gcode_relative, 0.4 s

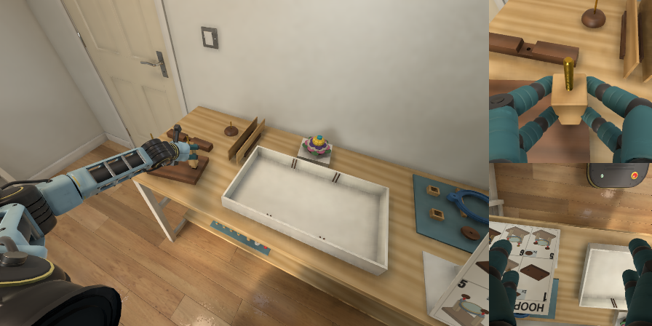R 308 -360 370, 0 0 -100, 0 100 0, 112, tips 19 -66 131, 19 66 131, -19 66 131, -19 -66 131. L 622 438 135, 78 9 -62, 10 -100 -2, 23, tips 19 19 130, 19 -20 131, -19 -20 131, -19 19 131. Base. Head 20 46. Camera 129 28 681, 65 24 -72, 34 -94 0

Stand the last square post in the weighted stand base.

T2 G91 G1 X0.2 Y-0.1 Z-7.1 A0.0 B0.0 C0.0 S7.9
